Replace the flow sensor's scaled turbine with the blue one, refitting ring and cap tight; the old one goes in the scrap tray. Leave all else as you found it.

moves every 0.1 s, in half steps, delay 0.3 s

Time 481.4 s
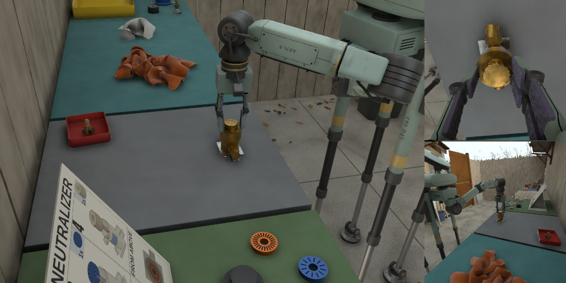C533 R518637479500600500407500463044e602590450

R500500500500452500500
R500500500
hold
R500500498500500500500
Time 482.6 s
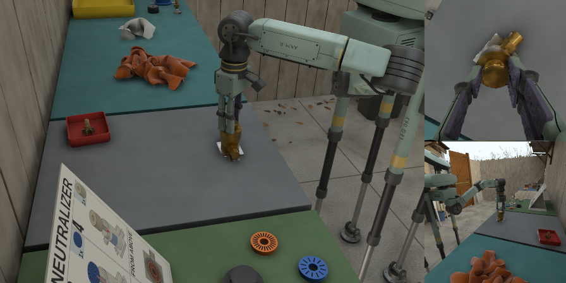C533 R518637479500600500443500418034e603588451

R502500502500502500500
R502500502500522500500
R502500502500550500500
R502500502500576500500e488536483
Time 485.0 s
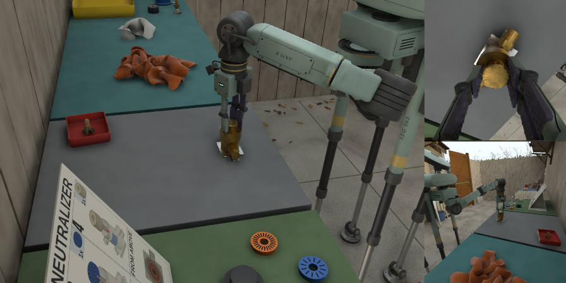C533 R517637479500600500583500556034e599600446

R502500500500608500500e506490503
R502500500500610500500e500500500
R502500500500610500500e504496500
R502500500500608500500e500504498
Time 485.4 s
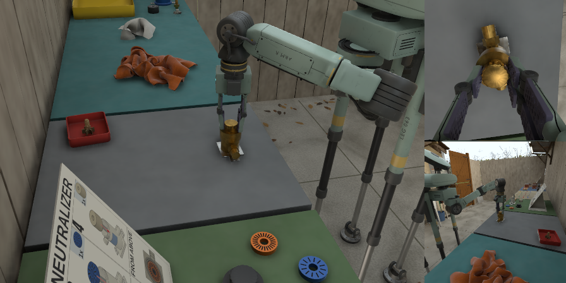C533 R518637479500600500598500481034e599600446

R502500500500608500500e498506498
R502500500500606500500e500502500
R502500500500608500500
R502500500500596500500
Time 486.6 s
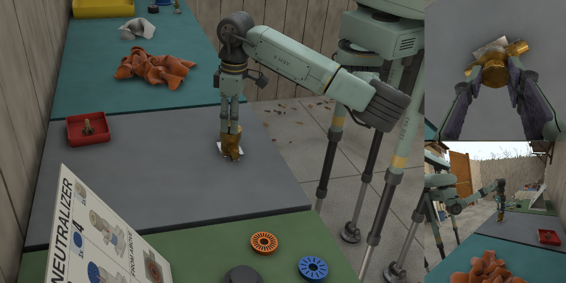C533 R518637479500600500474500404034e596606445

hold
R500500500500500500510
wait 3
R500500500500494500500
R500500502500470500500
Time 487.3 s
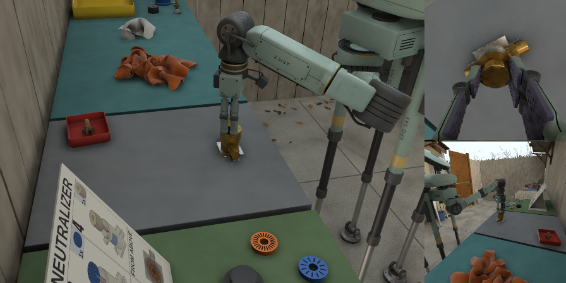C533 R518637479500600500474500404044e596606445

R502500502500444500500
R502500502500418500500
R500500500500402500500
R498498500500392500500e519456512
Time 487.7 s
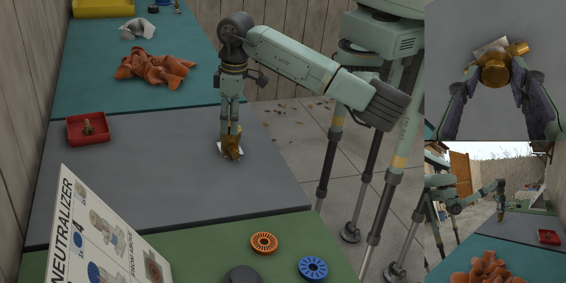C533 R518637479500600500494500400044e597604445

R500500498500392500500
R500500500500392500500
R500500500500392500500e511476509
R500498500500394502500e508488505
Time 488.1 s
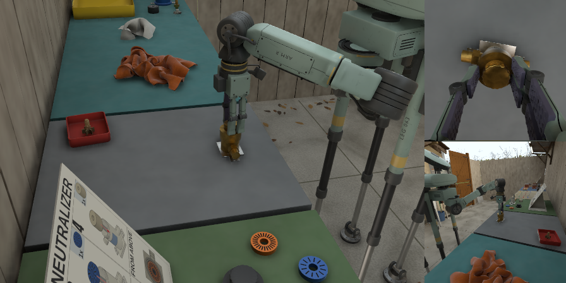C533 R518637479500600500562500422044e600595448

R500500498500396502500e502500500
R500500500500410500500e500504498
R500500500502430500500
R500500500500462500500
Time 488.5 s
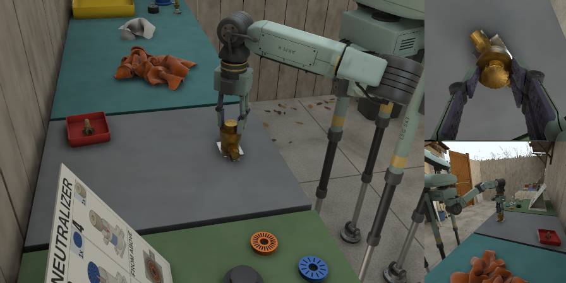C533 R518637479500600499599500487044e602592449

R500500500500486500500
hold
hold
R500500500500500500460
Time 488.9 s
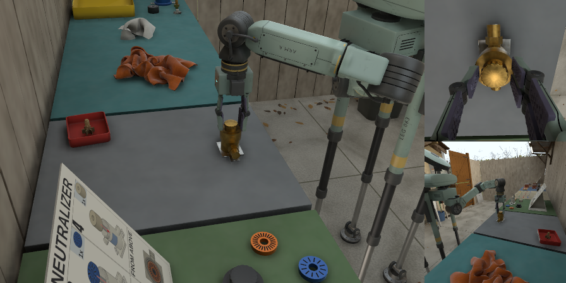C533 R518637479500600500598500520044e602591450

R500500500500500500460
R500500500500500500460
R500500500500502500461
hold
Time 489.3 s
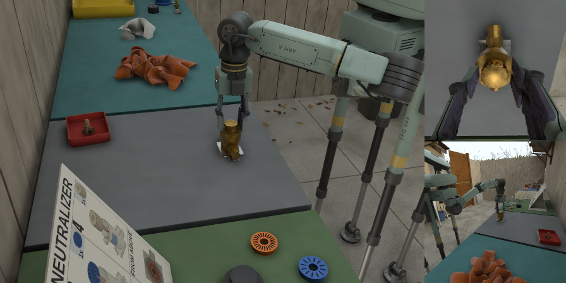C533 R518637479500600500598500520038e602591450

R502500500500500500500
hold
hold
R502500500500506500500
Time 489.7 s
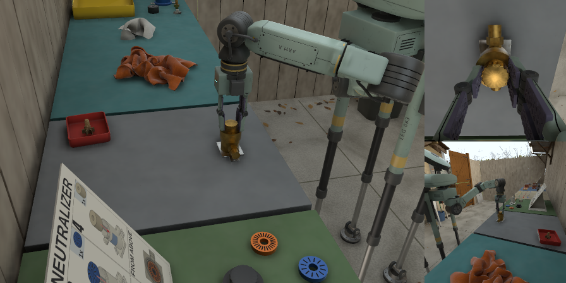C533 R518637479500600500598500519035e602591449

R502500500500526500500
R502500500500552500500
R502500500500576500500
R502500500500590500500
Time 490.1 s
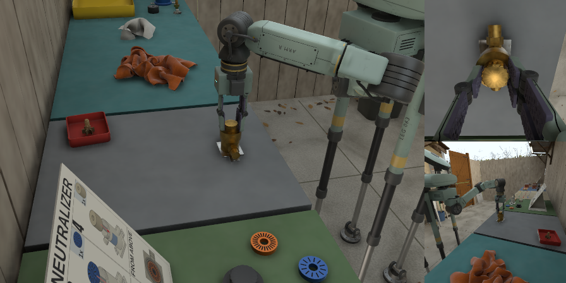C533 R518637479500600500599500516034e602592449

R502500500500598500500
R502500500500598500500e491524493
R502500500500598500500e498502500
R502500500500592500500
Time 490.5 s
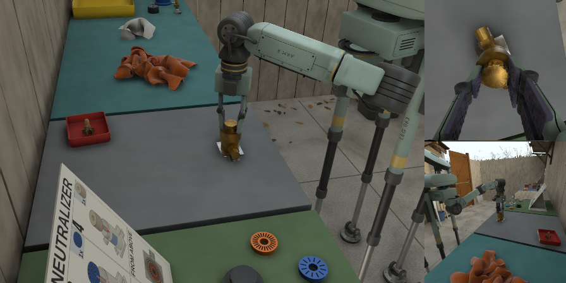C533 R518637479500600500592500461034e599600446

R502500500500568500500e496508498
R500500500500546500500e502492502
R500500502500534500500e505480507
R500500502500532500500
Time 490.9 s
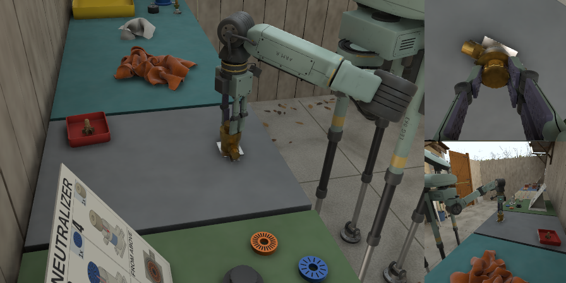C533 R518637479500600500548500413034e598602446

R502500502500532500500
R502500502500532500500
R500500502498532500500
R500500502500534500500
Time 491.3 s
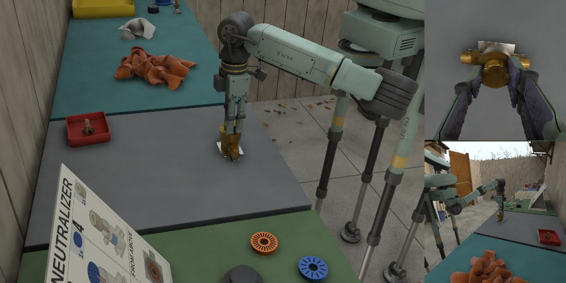C533 R518637479500600500525500403034e599600446

R500500502500536500500
R502500500500532500500
R500500500500522500500
hold
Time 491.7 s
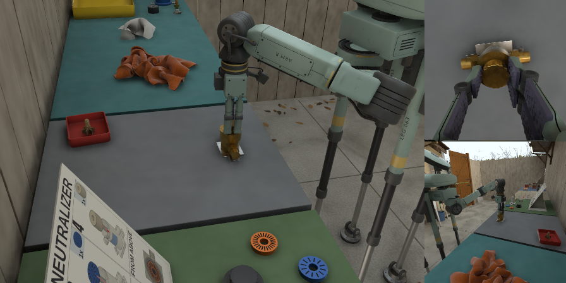C533 R518637479500600500504500400035e598603446

hold
R500500502500502500529
hold
hold
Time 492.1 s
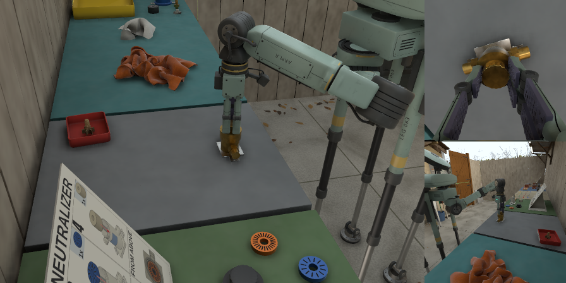C533 R518637479499600500493500400034e598604445

hold
hold
hold
hold
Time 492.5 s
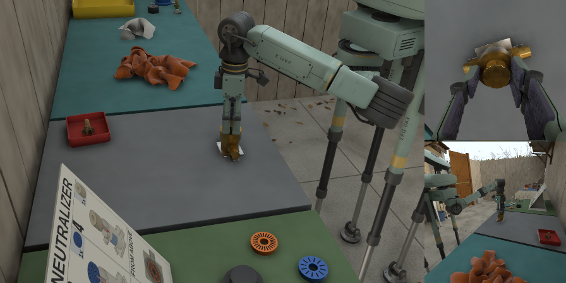C533 R518637479499600500492500400050e597604445

hold
R500494500
R500474500
R502456500
R508448503497496506500
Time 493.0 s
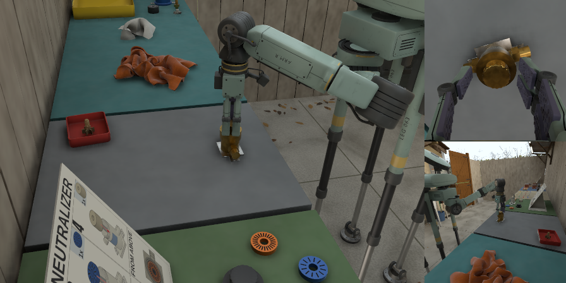C533 R518637479499600500492500400063e597604445

R513452508494490513500
R519462510494484521500e548478501
R523474513493480525500
R527478513491480527500
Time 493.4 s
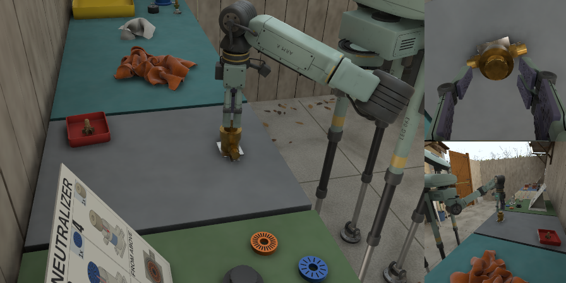C533 R519628479497600499494499400063e599599447

R524480515491480527500
R524478515493480527500
R525478513493480525500
R527478513493482525500
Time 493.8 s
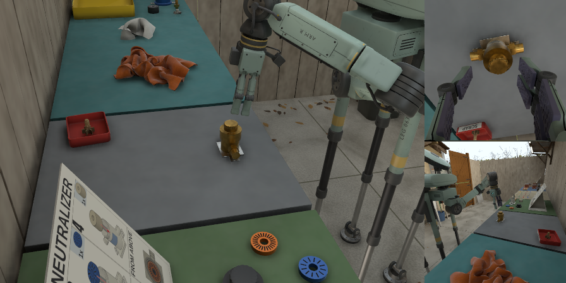C533 R524622482476597490511492401063e612596447

R525480513493482525500
R521482510494484521500
R517484508494486517500
R513488508496490514500
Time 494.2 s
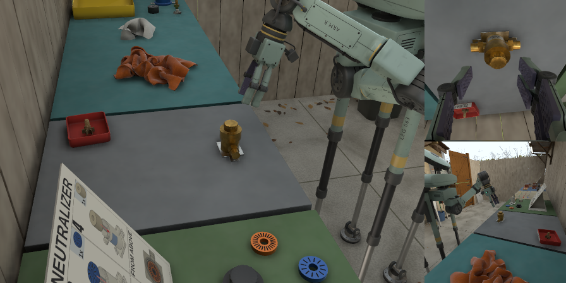C533 R529618485462591482524490403063e622595448

R509492505497492510500
R506496503499496506500
hold
hold
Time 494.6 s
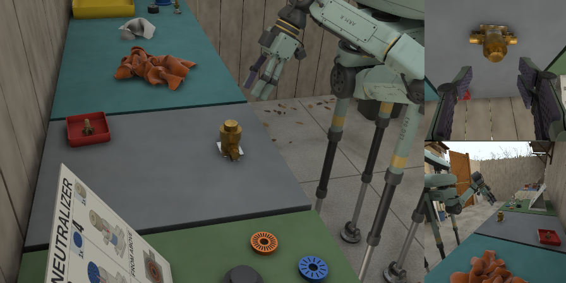C533 R532615487453585474534491406063e627594449

hold
hold
hold
hold
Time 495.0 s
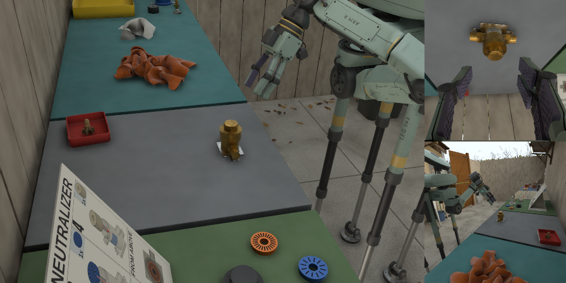C533 R533615487452584474535491407063e628595449

hold
hold
hold
hold
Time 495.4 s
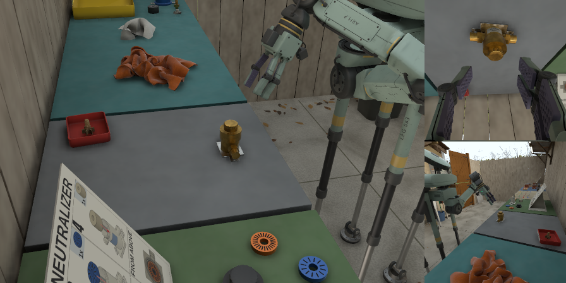C533 R533615487452584474535491407063e627595449

hold
hold
hold
hold
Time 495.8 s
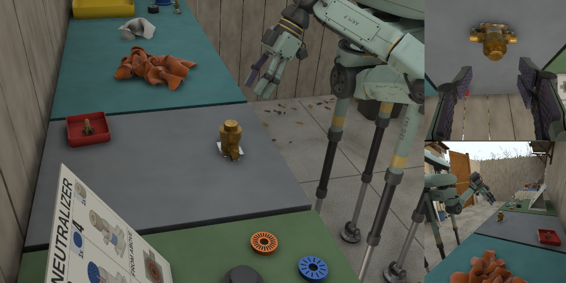C533 R533615487452584474535491407063e627595449

done
